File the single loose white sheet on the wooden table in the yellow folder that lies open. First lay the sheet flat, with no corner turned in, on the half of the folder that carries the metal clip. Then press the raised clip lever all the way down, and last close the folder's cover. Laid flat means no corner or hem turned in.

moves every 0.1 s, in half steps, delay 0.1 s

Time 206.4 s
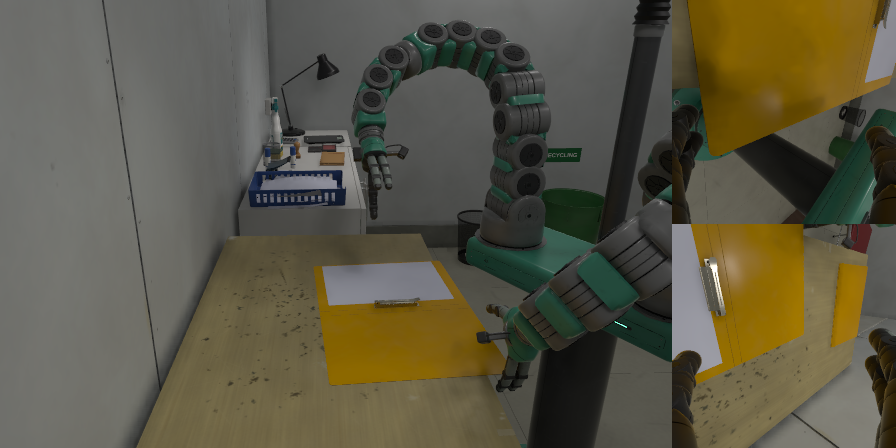C520 R524589532506571430507430429126t500425645i512574647m488574647e563512618 L578642467493571571493429570126t500575646i512426647m488427646e626546411

L497472534
L498456521498500501500
L499446513497500499500
L501436512
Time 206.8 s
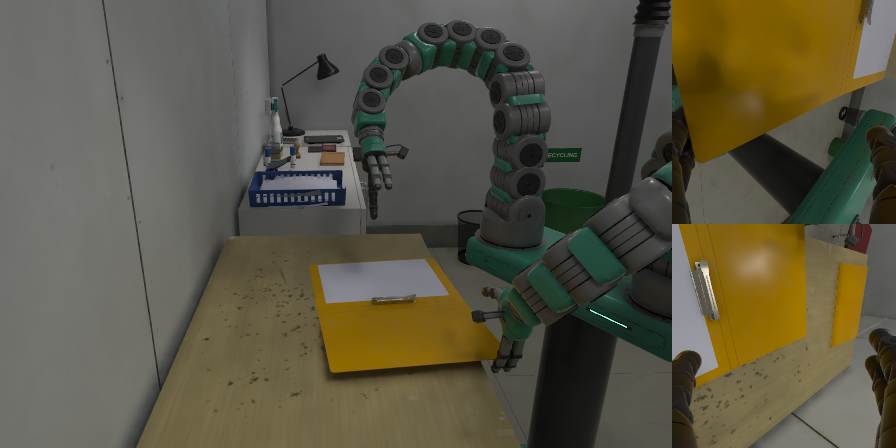C520 R524589531506571430507430429126t500425645i512574647m488574647e563512618 L578635474493572570493430571126t500575646i512426647m488427646e626541415

L500426517497500499500
L498414528e522440536
L496408537497500499500e521436541
L495404545497500499500
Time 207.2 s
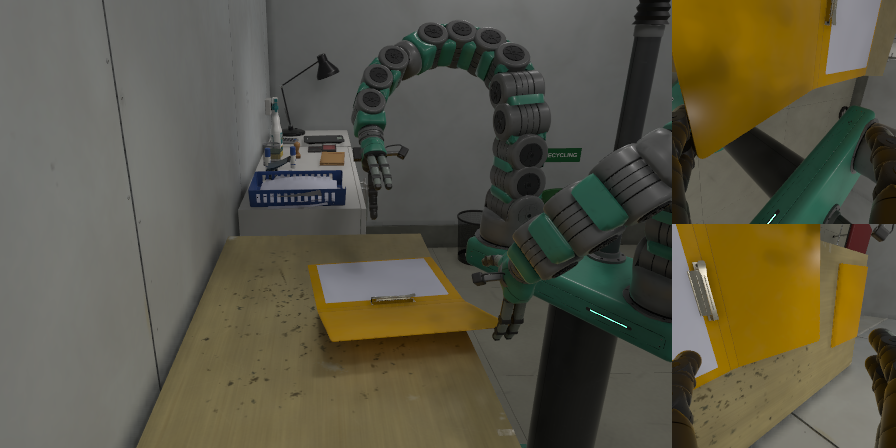C520 R524589532506571430507430429126t500425645i512574647m488574647e563512618 L578618478493573567493432573126t500575646i512426647m488427646e629528422

L495406557497500499500
L495410569497500499500
L493418578497500499500
L491426586497500499500
